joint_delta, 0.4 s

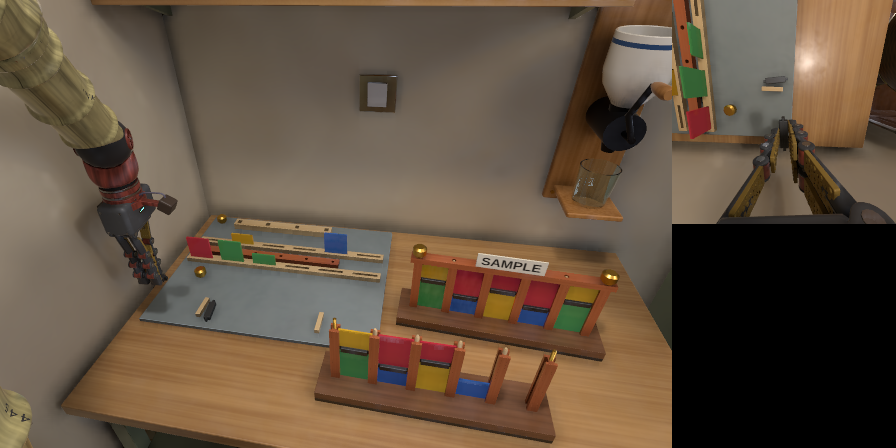R joints -56 11 33 91 0 43 -68, 337 462 952, 1 1 -100, -82 -57 -1, 13. Torso joints 217. Base. Camera 119 -228 1490, 61 55 -57, 66 -75 -2

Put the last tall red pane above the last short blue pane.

R608412502579498515407495 B500500500
